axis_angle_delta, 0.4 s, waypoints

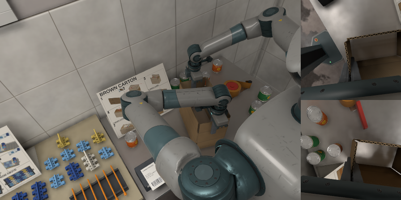R 621 -188 167, 0 0 -100, -94 33 0, 3. L 353 -95 168, 0 0 -100, 94 -33 0, 3. Base. Camera -12 377 1077, 59 -27 -76, -52 -85 -10

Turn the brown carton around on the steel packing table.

right position: -0.1 -0.1 0.0; rotation: 0.60 -0.33 -0.72 0.2; gripper: 2.4
left position: 0.0 0.0 0.0; rotation: -0.51 -0.15 0.85 0.3; gripper: 2.4
base: 0.0 0.0 0.0
